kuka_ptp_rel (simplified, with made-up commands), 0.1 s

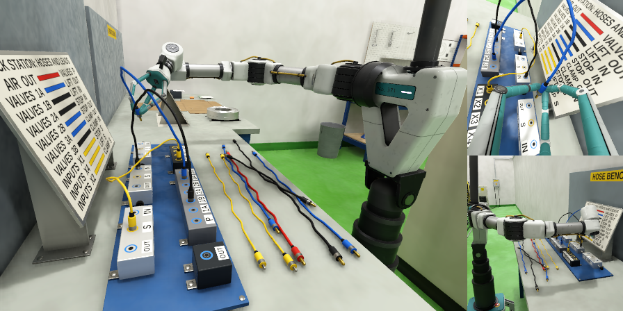R joints 99 64 -96 65 -37 62 -161, 733 -322 190, 43 70 -57, 85 -53 0, 6, tips 0 -17 199, 5 4 197, -5 3 197. Torso joints 274. Base. Camera 682 523 354, -29 -89 -35, -96 29 6

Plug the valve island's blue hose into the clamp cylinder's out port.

PTP_REL {A1 -2.45, A2 -0.19, A3 0.65, A4 -0.19, A5 1.08, A6 -1.03, A7 -2.12}
GRIP(21.2)
